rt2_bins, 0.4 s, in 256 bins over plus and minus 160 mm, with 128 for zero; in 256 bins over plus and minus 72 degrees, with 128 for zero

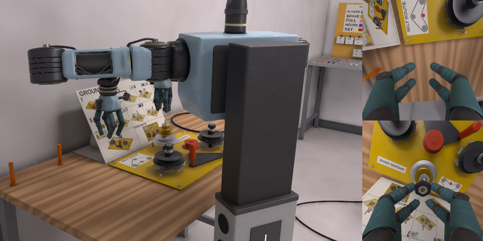R 485 42 192, -1 0 -100, -80 59 0, 27, tips 18 -21 131, 19 22 131, -19 15 130, -19 -14 130. L 342 301 167, 0 0 -100, -92 -39 0, 28, tips 19 22 131, 19 -22 131, -19 -22 131, -19 21 131. Base. Camera -892 616 608, 86 -41 -30, -42 -91 2

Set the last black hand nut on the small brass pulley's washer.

0 130 138 117 128 128 133 232 128 134 126 128 119 124 128 119 124 128 136 125 128 128 128 128 128 128 191 128 128 128 128 128 128 128 128 128 128 128 128 128 128 128
